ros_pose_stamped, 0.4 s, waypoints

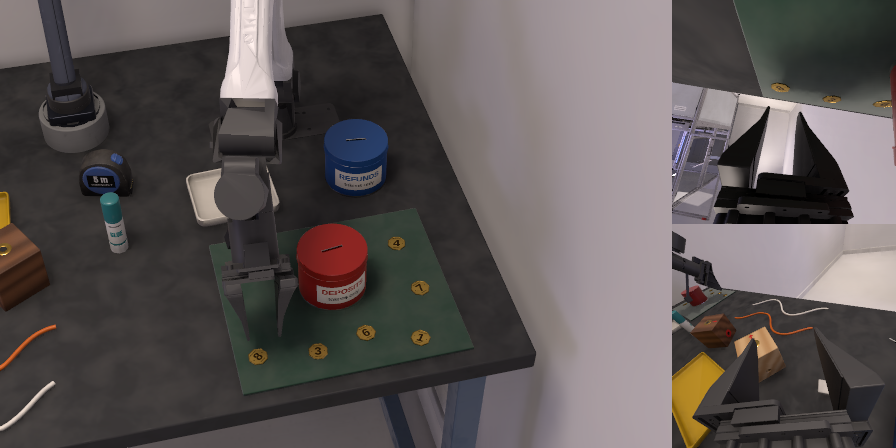R 301 -379 119, 77 60 -22, 61 -79 -3, 75. L 488 202 47, 69 -5 -72, 6 100 0, 36. Camera 1356 94 1136, -68 16 -72, 23 97 0
right_pose: {position: {x: 0.3010, y: -0.3787, z: 0.1186}, orientation: {x: -0.741, y: -0.245, z: -0.588, w: 0.214}}
right_gripper: {position: 0.0750}
left_pose: {position: {x: 0.4875, y: 0.2022, z: 0.0472}, orientation: {x: 0.029, y: 0.927, z: -0.013, w: 0.375}}
left_gripper: {position: 0.0361}

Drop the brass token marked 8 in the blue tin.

left_pose: {position: {x: 0.4934, y: 0.1910, z: 0.0181}, orientation: {x: 0.030, y: 0.928, z: -0.013, w: 0.372}}
left_gripper: {position: 0.0358}
